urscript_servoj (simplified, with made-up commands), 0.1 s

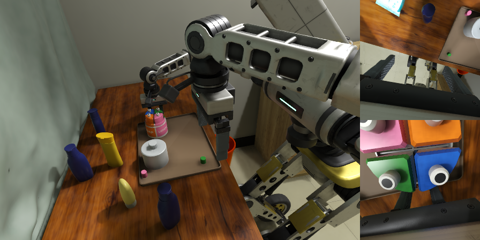R joints 107 61 -112 85 -81 84 -64, 479 -383 37, 0 0 -100, 100 -6 0, 36. L joints 142 28 -110 92 -45 97 -122, 387 115 282, 0 0 -100, 0 -100 0, 110. Torso joints 230. Base. Camera 505 464 585, -12 -81 -57, -97 22 -11
right: servoj([1.8721, 1.0601, -1.9600, 1.4872, -1.4157, 1.4621, -1.1180])
right: rq_move(172)
left: servoj([2.4781, 0.4944, -1.9260, 1.5975, -0.7931, 1.6883, -2.1368])
left: rq_move(0)
set_torso([0.230])
set_base([0.000, 0.000, 0.0000])

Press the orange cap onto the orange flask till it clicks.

right: servoj([1.8551, 1.0607, -1.9625, 1.4910, -1.4217, 1.4416, -1.1142])
